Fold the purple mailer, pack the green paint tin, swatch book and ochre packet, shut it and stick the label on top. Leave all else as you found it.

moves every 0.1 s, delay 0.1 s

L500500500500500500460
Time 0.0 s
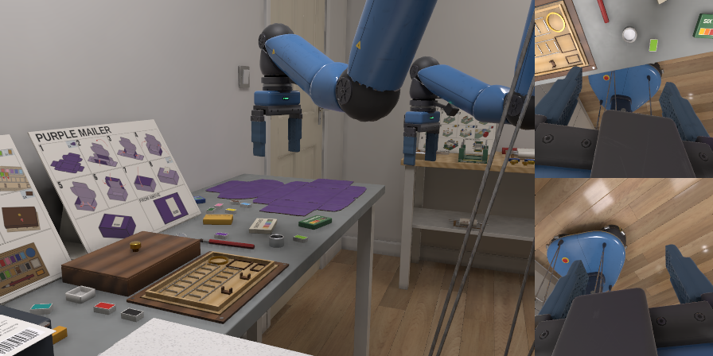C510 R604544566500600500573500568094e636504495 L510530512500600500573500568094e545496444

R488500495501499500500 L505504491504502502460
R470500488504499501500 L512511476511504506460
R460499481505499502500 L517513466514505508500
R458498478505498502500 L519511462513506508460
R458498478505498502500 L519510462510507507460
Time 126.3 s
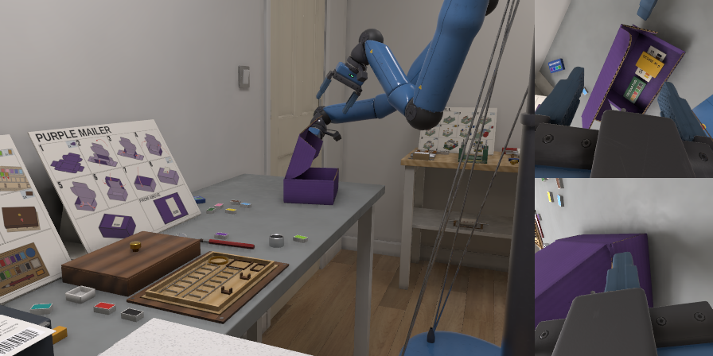C510 R533564680464569437520571567000e620499678 L556510654452584525588547509090e610512583

R499520469497506492500
R503516480499503496500
hold
hold
hold
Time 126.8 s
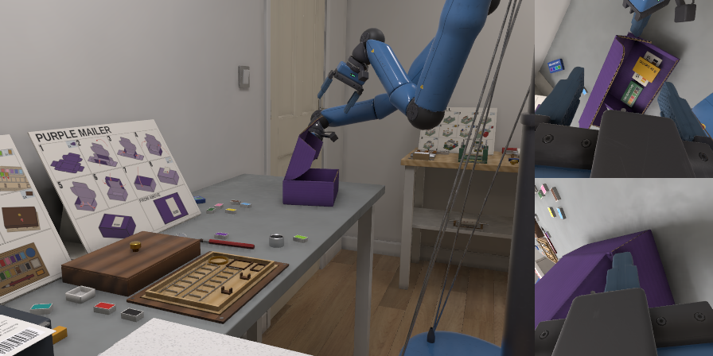C510 R532566671464569437533572561000e620500675 L557510653452584526588547509090e610512583

hold
hold
L497500500
R503514495 L495501501
hold
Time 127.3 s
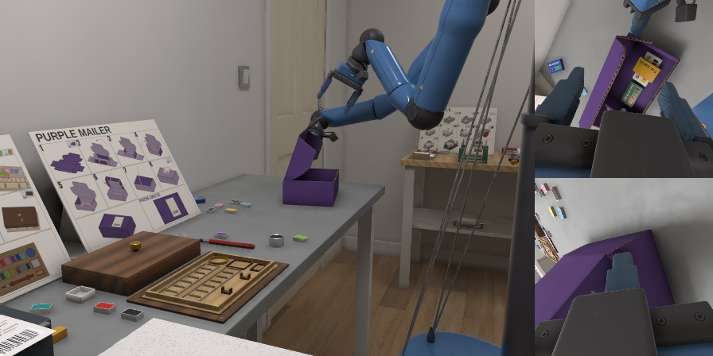C510 R532567671464569437533573560000e620500675 L556510653452584526588547509090e610512583

hold
hold
R503505499501499499500 L491498478501498502500
R503495505500500500511 L484497456503496504500
R503483519501500501500 L485495448503495505500
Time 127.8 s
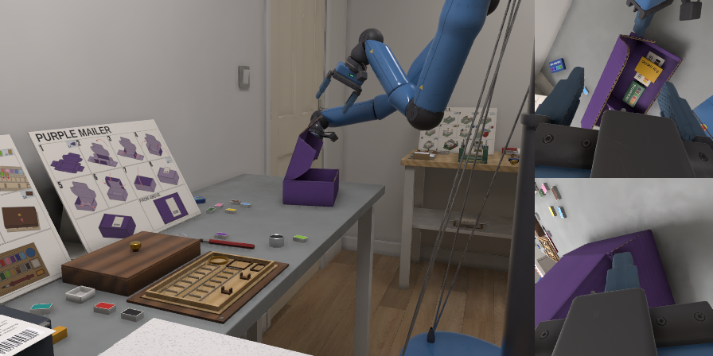C510 R532566672465568436533573560000e621501675 L553509646450583525587549511090e612514576

R507473532503499503516 L490493451502495505500
R516478534509496510500 L496494470501497503500
R523490528515493518513 L500498491
R526496519518492521500 L501500501500499501500
R526497512519491521505 L500500501
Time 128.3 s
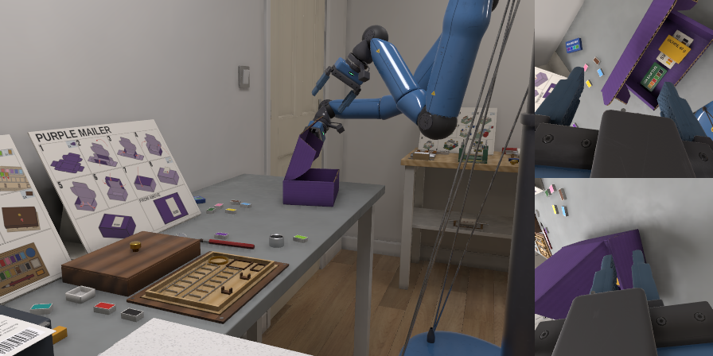C510 R540557687455570445515567573022e635509674 L549507630444579525583553517090e615517568

R527495505520491520500
R529492501521492519505
R531488498523492517500
R532484495524493516500
R533480491524495515500
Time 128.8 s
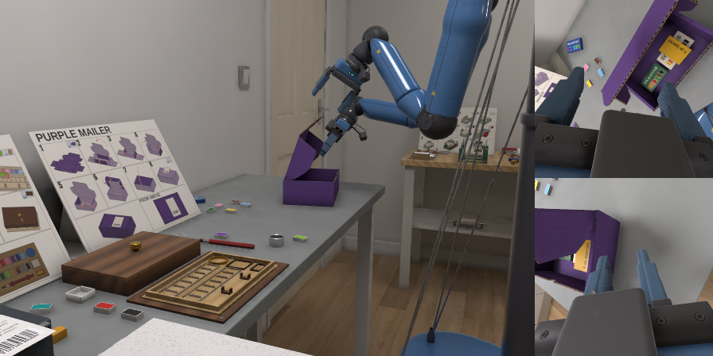C510 R556552689437570465483532593032e659518659 L549507630444579525583553518090e615517568

R534477487525497512500
R532476482524504508500
R527476478519511506500
R516483477511516504500
R503490478502519505500
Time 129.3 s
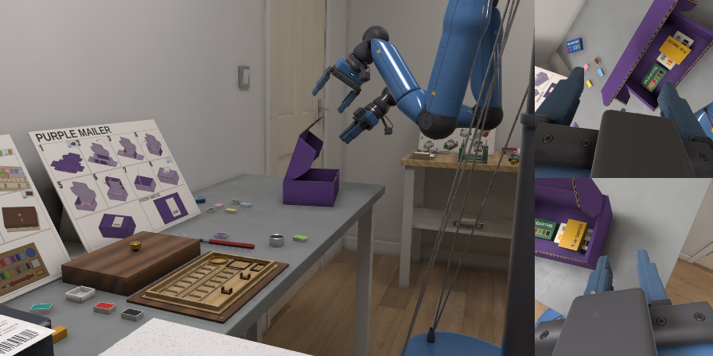C510 R573540680425566499489489599032e687516642 L549507630444579525583553518090e615517568

R496489477498518509500
R495487477497514511500
R497490485497508508500
hold
hold
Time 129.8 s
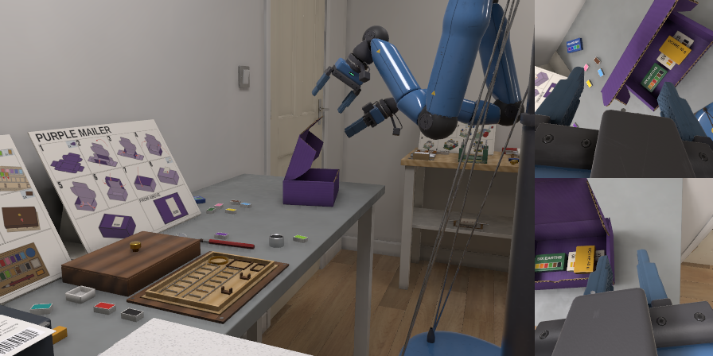C510 R572534670419556517516492598032e697514646 L549507630444579525583553518090e615517568

hold
hold
hold
L501500500
L502500500
L502500500
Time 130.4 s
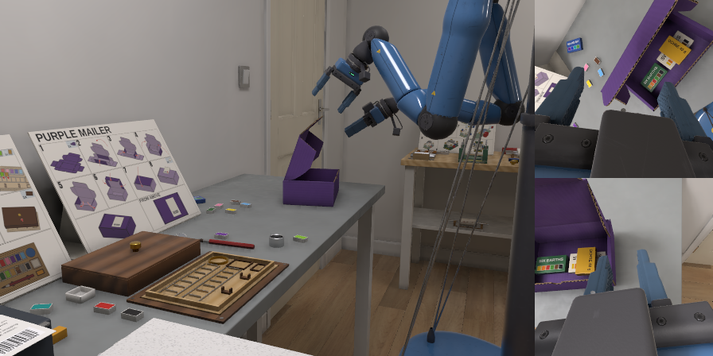C510 R572535670419556517515492598032e697514646 L550507630444579525583553518090e615517568

hold
hold
hold
B502496507
B507487523
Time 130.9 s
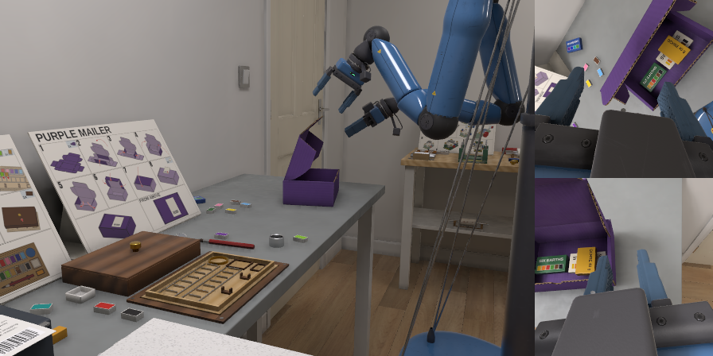C510 R571534669419556517515492599032e697514647 L550507630444579525583553519090e615517568

B513477540
R499501503500500500500 B517470550
B518469552
R499501503 B515473546
B510482532
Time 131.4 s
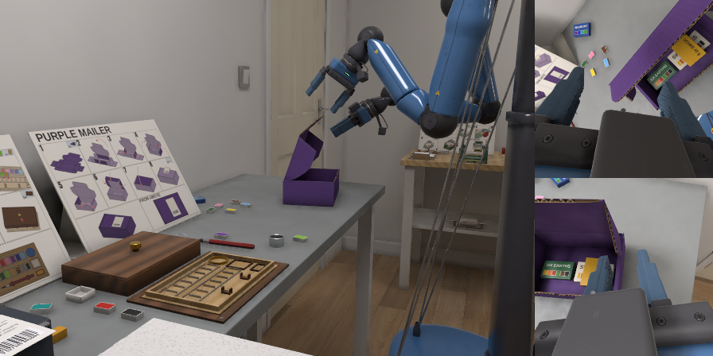C510 R557535670417556502497492600032e685514669 L542508627440579514578553532090e618517576

hold
hold
hold
hold
hold
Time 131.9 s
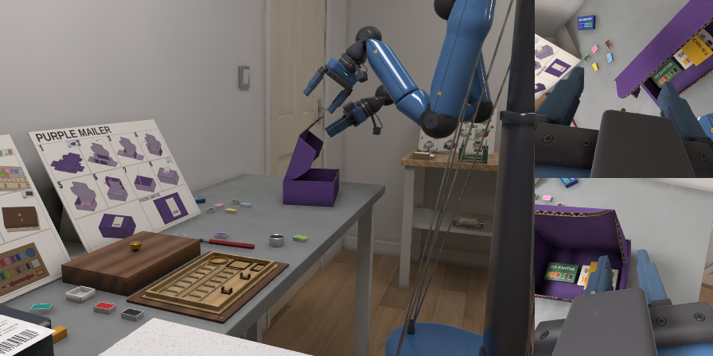C510 R555534667417556501495491599032e683514671 L542507623440579513577553535090e619517577

hold
hold
hold
hold
R485509494500501501496
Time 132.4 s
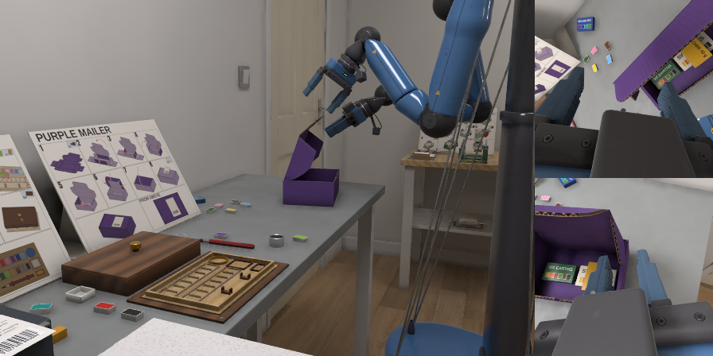C510 R555534668417556500495492600032e683514671 L542507625440579513577553534090e618517577

R470520493499502501478
R469520496
R476515500500501500468
R487508501
R496502499
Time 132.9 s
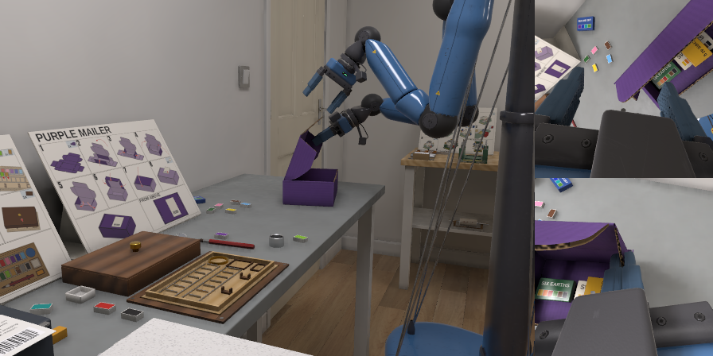C510 R542543666416555502497492600002e671517671 L541508625440579513577553534090e618517577

R501502498499501500500
R501502498498504500500
R500502498497510500500
R500502497496515500500
R501503496495516503500
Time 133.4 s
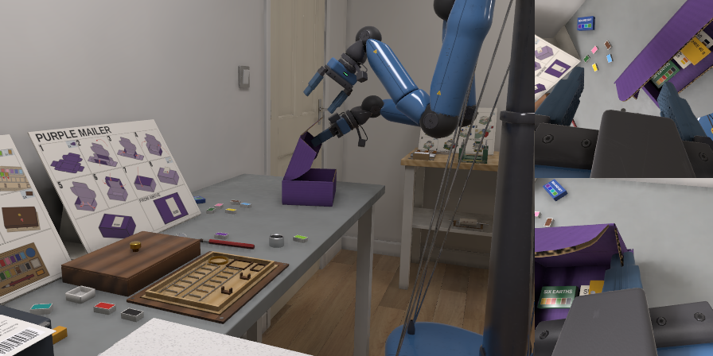C510 R542543665416553512512497599002e670517673 L542507625440579513577553535090e618517577

R503505496496514506500
R507506497499508509500
R510508498502502512500 L498501500500500499500
R510510498505499515500 L484511501499500494500
R510511498506497516500 L469522503498499489500
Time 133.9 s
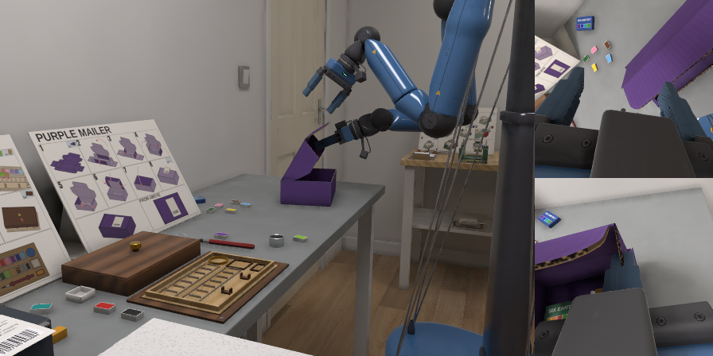C510 R546547664409534522525502597002e674516677 L539510625443581513579550534090e616516578

R508510498506496514500 L466530503497499487500
R507510499505496512500 L471537502497500487500
R505506499503497508500 L481544501497500488500
R502502499501499503526 L492546500498500489500
R501499499 L503533499499500493500
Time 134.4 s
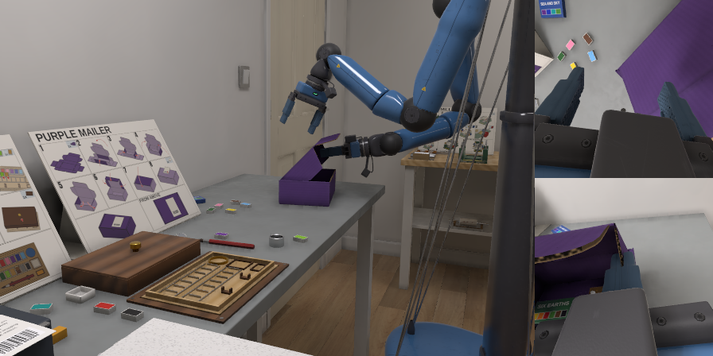C510 R549551663403516519519499598002e677515678 L526531626464593508589531533090e606513582

R502498499 L508516498
R507498499 L507505499
R514497498 L503502500
R527495495
R538495493501500499490
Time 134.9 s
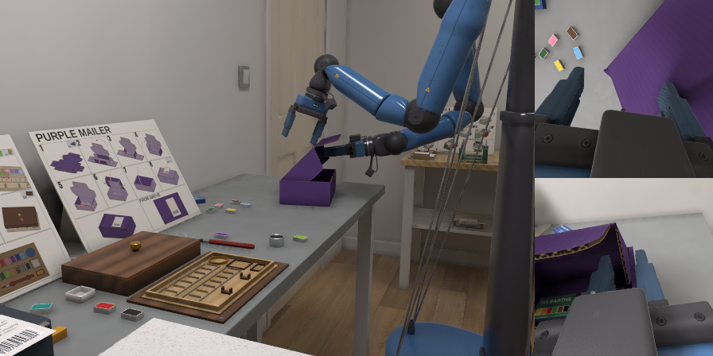C510 R556550662403516519519499598028e681514682 L528536626466594508590530533090e608514580

R530503506507502493500
R515513522513503485487
R508517526514502481500
R508516522513500482500
R506510513508499488500
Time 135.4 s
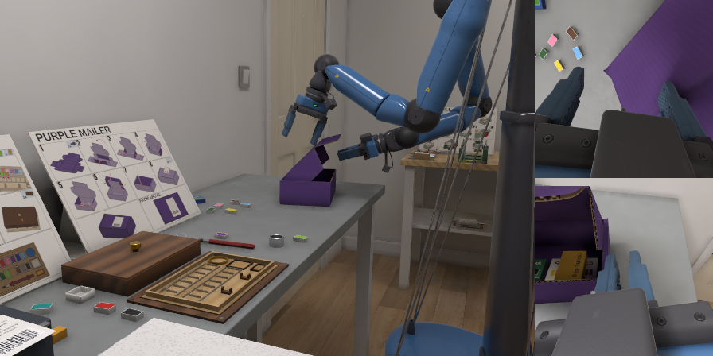C510 R566556671410535526518474595015e689510684 L528536626466594508590530533090e608514580

hold
hold
hold
R504504506505498493496 L506506498499500499500
R508509511509495486494 L513513497499500497500
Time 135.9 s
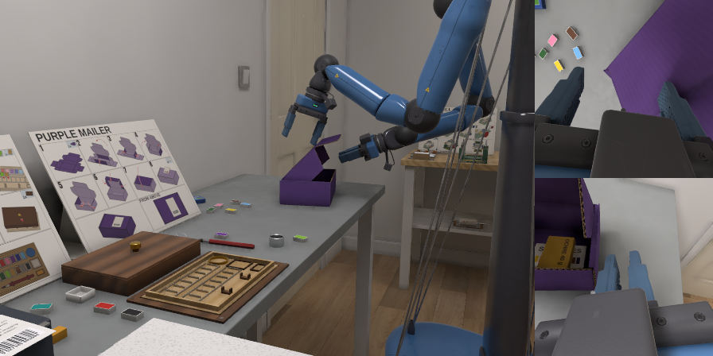C510 R567557673413541527514467594015e691510683 L529537626467594507590529533090e609514580

R509509511510493485500 L517519496499500496500
R509505508509492487496 L517523496499500496500
R507502505508490489500 L516525497499500496500
R505500504507488491495 L514527497499501496500
R502499504506489493500 L510526498500501497500
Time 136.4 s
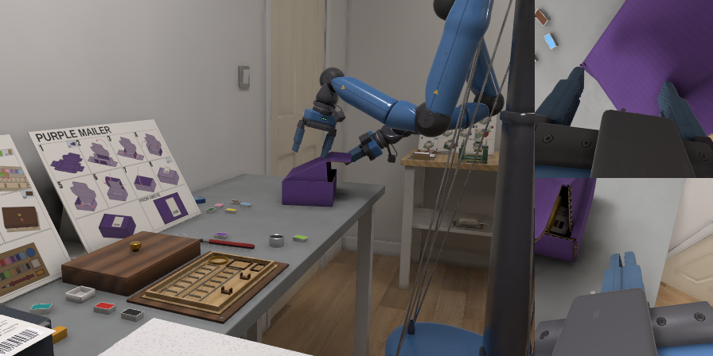C510 R572560677420557520488452587000e696509675 L538550624474596506592523532090e615516576

R498498504504489494500 L507524498499500497500
R492500504502490494500 L504517499499500497500
R486502504498491495500 L502511500
R475509505490493494500
R465514505482496492500
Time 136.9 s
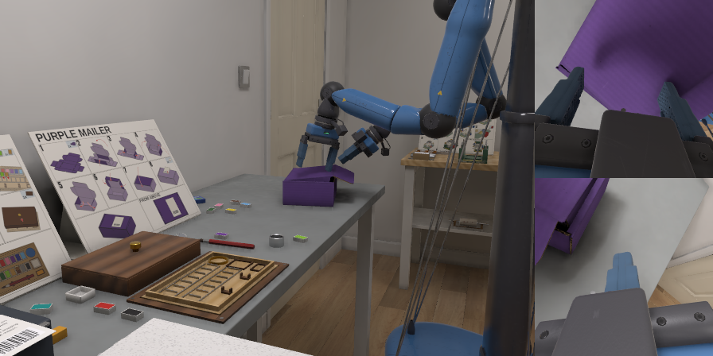C510 R565562680424565505469457585000e688512665 L540558623478597505593520532090e617517575

R461514504476500490500
R462512504474503489500 L499498500
R466508504475505487500 L495482501500500502500
R470504505475506485500 L489464502501500505500
R473499505476506484500 L482458504502500507500
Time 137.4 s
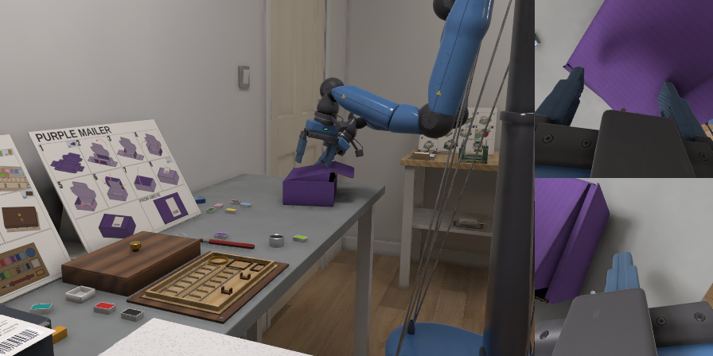C510 R545568682440576475470508595000e655519669 L537550624475597506592522532090e615516576

R473494505477506483500 L476459505502500507500
R473489506478506482500 L471465506501500506500
R473485506478505481500 L473470507501500506500
R473481503479504480500 L491468507501499508500
R473479497480503480500 L512463506502499509500
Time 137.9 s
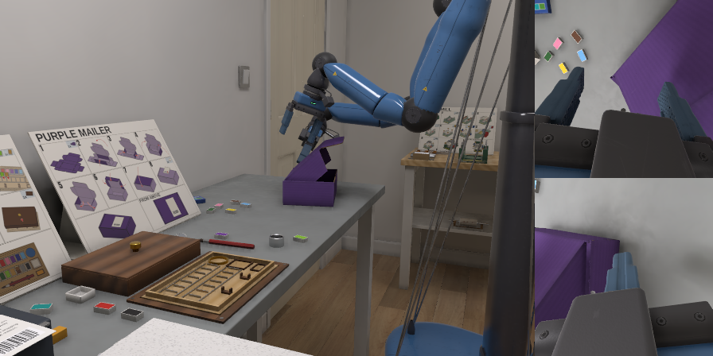C510 R531562685461577449489551585000e630515680 L526532627464593508589532533090e606513581

R473488484484502482500 L522461506502500509500
R473500471488501484500 L524460506502500509500
R477509461492501486500 L525463508502500509500
R482513460495501489500 L525470511502500509500
R490510475498500494500 L527487519502500507500
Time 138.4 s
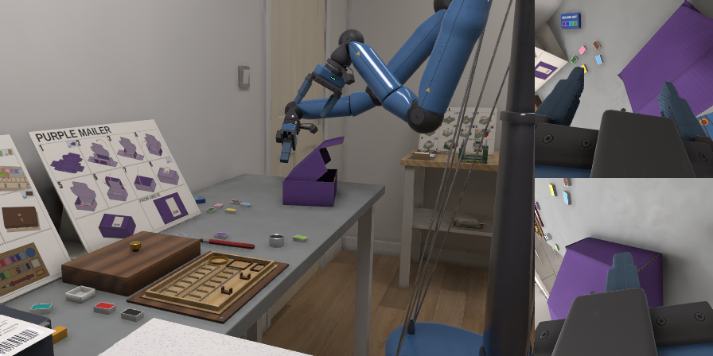C510 R516561668484571431513571569000e599498687 L539510632446583511581548535090e613514583

R497504492 L530504526501500505500
L531513529500500505500
L529514528501500504500
L518509517501501502500
L505503505
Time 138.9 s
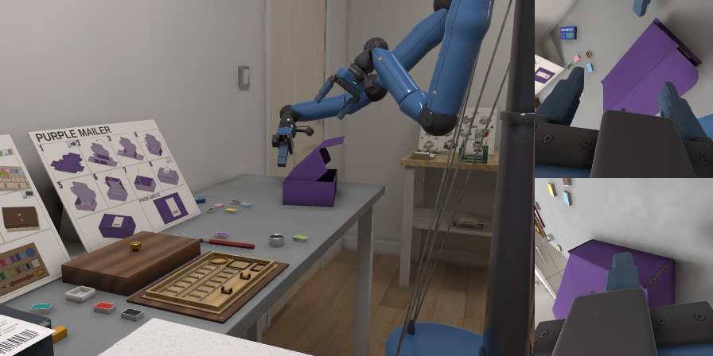C510 R516562667486571431514571569000e597496686 L554514645439579513577554535090e621516583

hold
hold
hold
hold
hold
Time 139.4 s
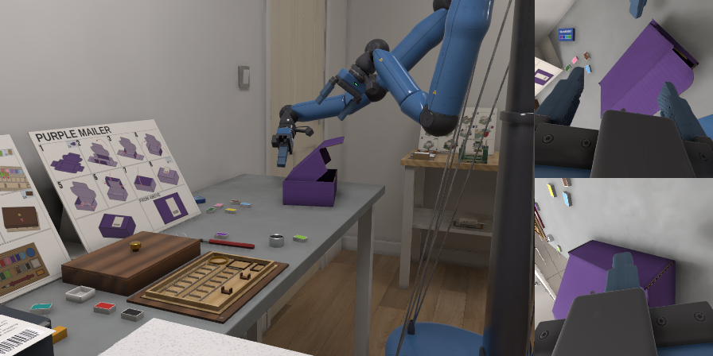C510 R515562666486571431514571569000e597496686 L553514645440579513577553535090e621516582

R501499500 L501499500
R500499500
hold
hold
hold
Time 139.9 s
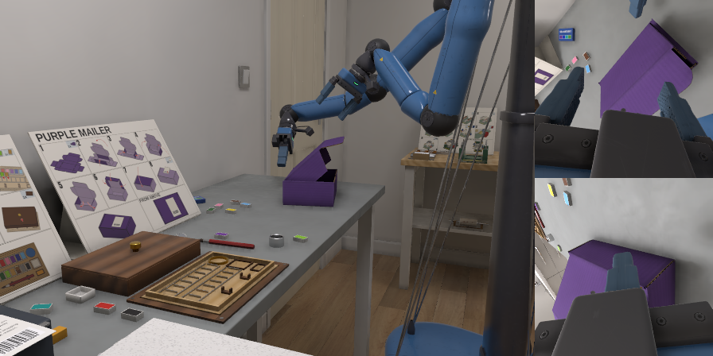C510 R515562667486571431514571569000e597496686 L553514645440579513577553535090e621516583

R503507489500499500500 L511510499501498506500
R505514478500498500500 L519521497502497513500
R507516473500498500500 L516526497503498514500
R507515475500498500500 L508525498503499511500
R507510485 L503516499
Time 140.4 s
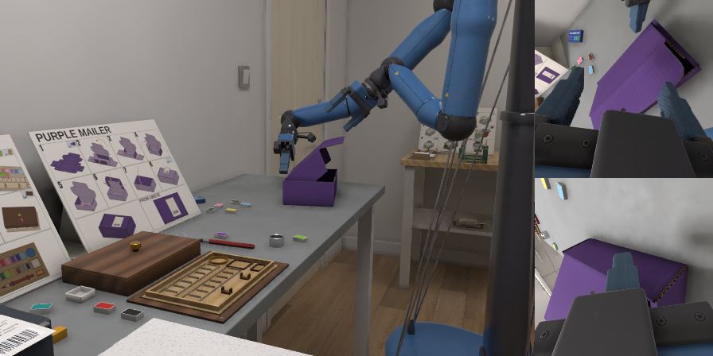C510 R518569656488571430512571570000e598498682 L559525644426566513565565540090e630518569

R506503495 L500506501500500501500
R504500500 L496503502
R502500501 L495506502
L497513500500500497500
L498520499499499494500
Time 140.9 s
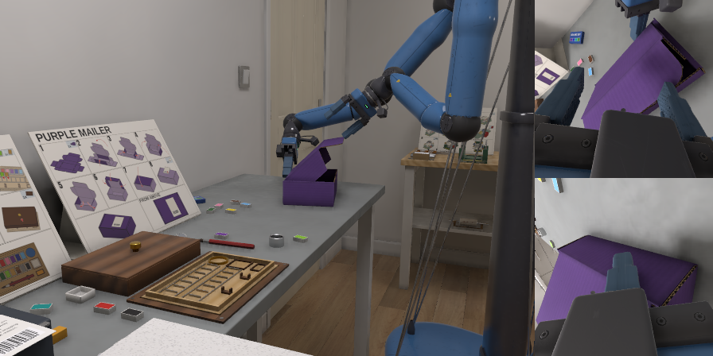C510 R520570655488571430512571570000e600500681 L558529645427567513565564540090e630518568

L496525500498499491500
L493527501498500489500
L491527501497500486500
L491526501496500483500
L490524502497500482500
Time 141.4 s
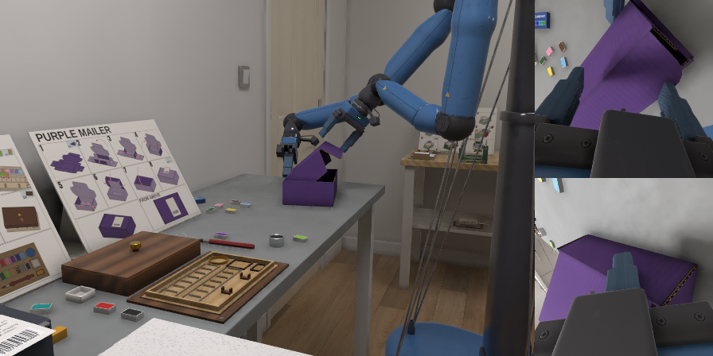C510 R520570655488571430512571570000e600500681 L555543645445583509579548537090e626518574

L489522502497500483500
L488520502497500485500
L489518502497499487500
L491517501498499490500
L492515501499500493500
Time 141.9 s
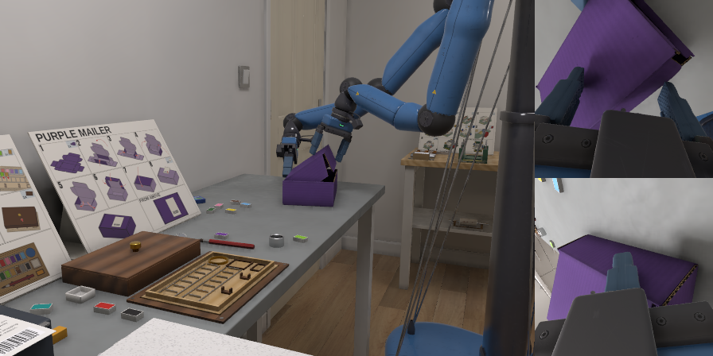C510 R520570655488571430512571570000e600500681 L550554646470595505590526536090e617516582

L495512501499500493500
L498509500499499492500
L500506500499499494500
L501505499499501495500
L500505497498507497500
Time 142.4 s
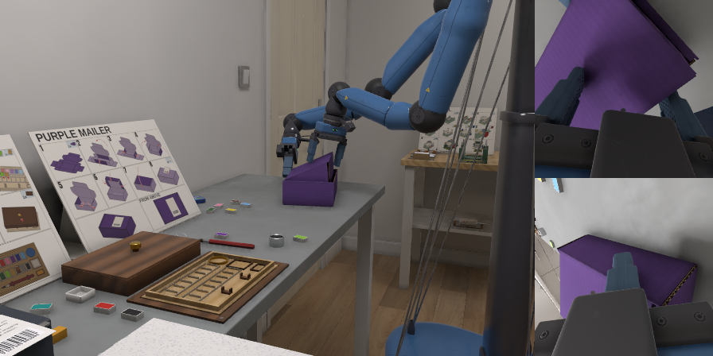C510 R520570655488571430512571570000e600500681 L550558646480598503592517535091e613514585

L500505494498514499500
L500505492498517500500
L499504491497518500500
L500505492497518500500
L501508493497516500500
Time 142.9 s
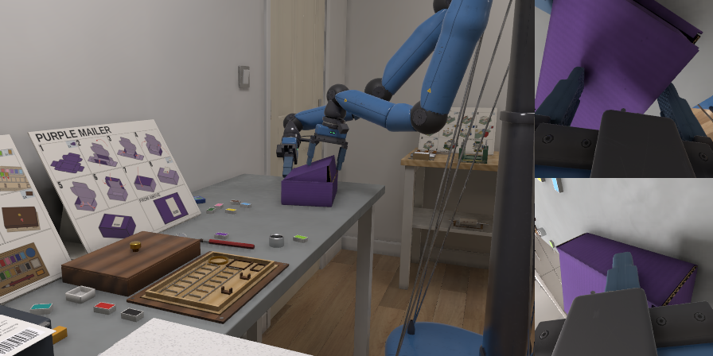C510 R520570655488571430512571570000e600500681 L550560643482598503598518503090e614515583

L502511495498510501500
R499498502 L502512497
R494489510 L502511499
R489479520 L502509499500500500500
R494474525 L501507500
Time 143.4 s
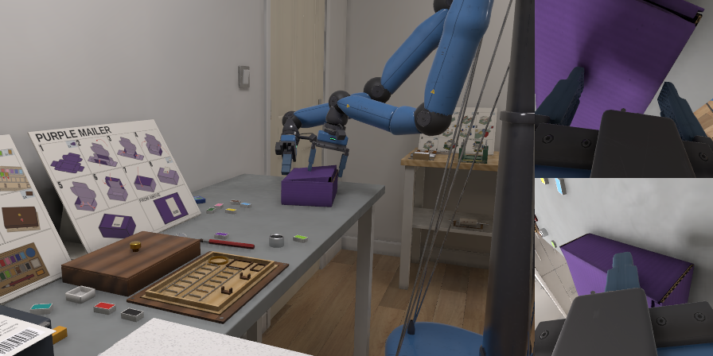C510 R517565659488571430512571570000e598498683 L550566641481598503598520494090e616516581

R502472527
R506472528 L501493500
R505474526 L500481499
R503485515 L499469494
R501495504 L498464490
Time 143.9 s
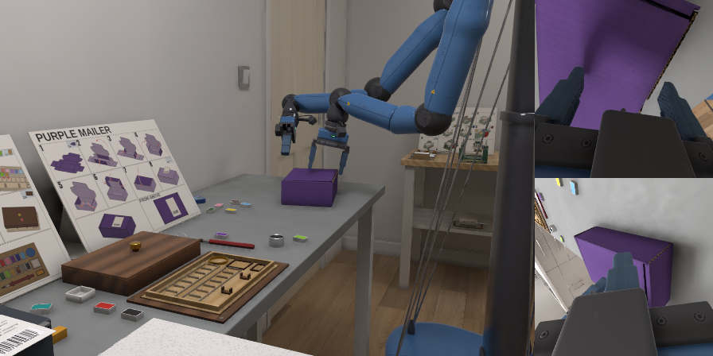C510 R519552673488571430512571570000e601499688 L551559640481598503598519494090e616516581

L499477492
L500492497
L500499500
hold
hold
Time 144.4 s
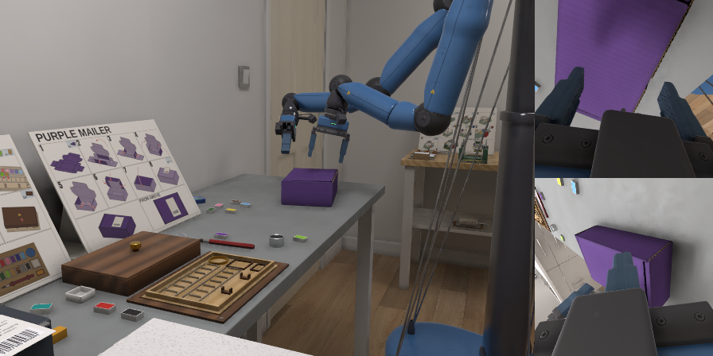C510 R519552673488571430512571570000e601499688 L550553638481598503598519494090e615516581

R500500500
hold
R499500499 L500501499
hold
L500500500
hold
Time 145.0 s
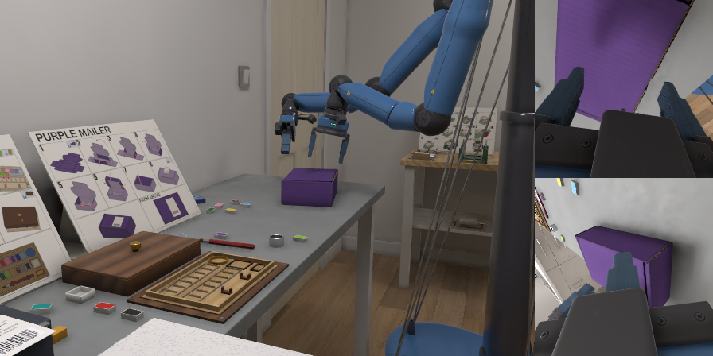C510 R519552673488571430512571570000e601499688 L550553638481598503598519494090e615516581

hold
R496506502505500516525 L501497491505489503460
R491511503510499532528 L502493481509479506460
R494507504513499536500 L503491477511476507460
R496499505514500536500 L503490478511476507500
R498493507516500536500 L503491478511476506460
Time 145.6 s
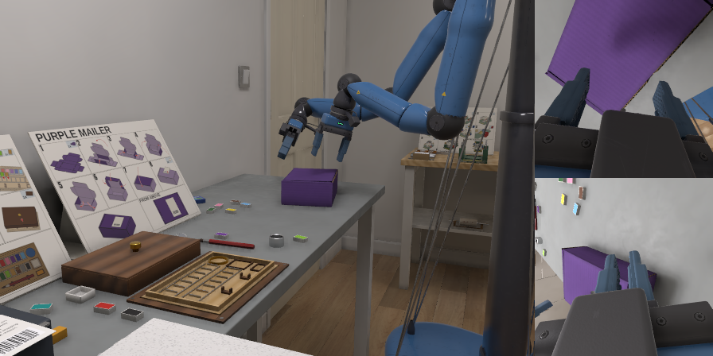C510 R516555674453567442478554581028e619510682 L551549629469595510591526531063e624518571

R500490508519501534500 L502491478512476505467
R501488508521502532500 L502491478512476505500
R501487508523502531500 L503491477511476504500
R502489510526503529500 L503491476512477504500
R503491510529504526500 L503491477513477504500
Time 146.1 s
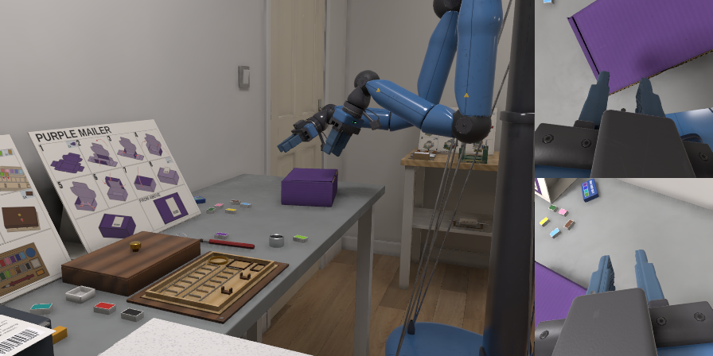C510 R516549680417545468463497593028e641517674 L552544616456589514564521574030e637518560

R503492511531506523500 L503491477513476503500
R504493512532507520500 L503491477513476503500
R504493512533508517500 L503491476513477503500
R504493511532509514500 L503491478512479503500
R504495507523507509500 L502494487507487502500
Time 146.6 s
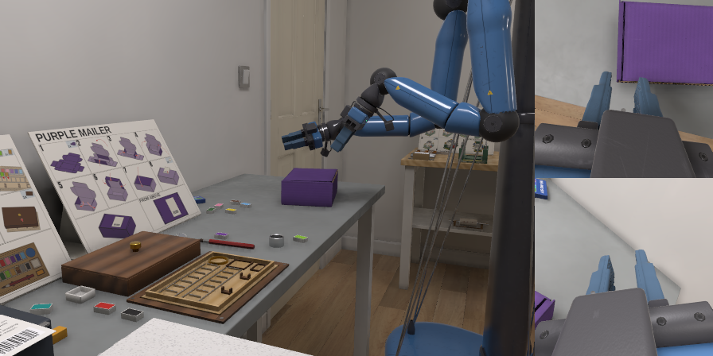C510 R518544686402521501487433573028e653519670 L554539604445582513525502597030e649516552

R502498504513505505500
R501499504509503503500 L500500500
R501499504508503502500
R501499503508503502500
R501498502508503502500
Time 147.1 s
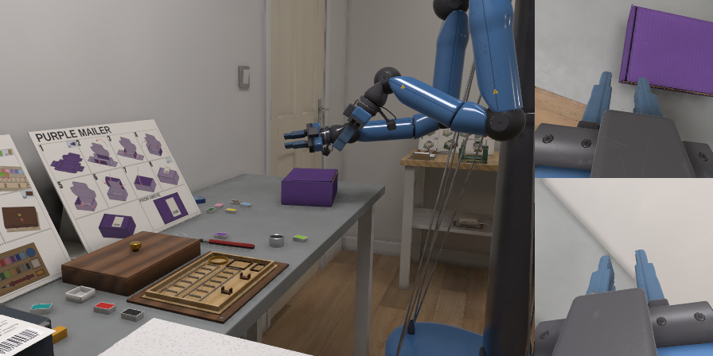C510 R519543688401513511496419559028e654519670 L555539603444582512521500598030e650516552

R502498503508503502500
R502499503509504502500
R503497505516507502500
R504495508525511502500
R507496510531515501500
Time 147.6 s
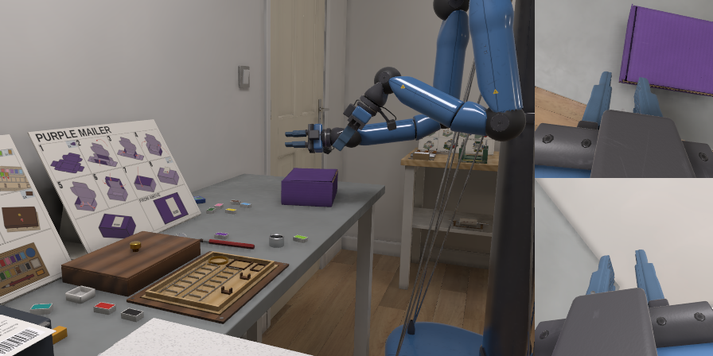C510 R520542691403503525505406533028e654519670 L555539603444582512521500598030e650516552

R510494510533517500500
R510495507525514499500
R505497503512507499500
hold
hold
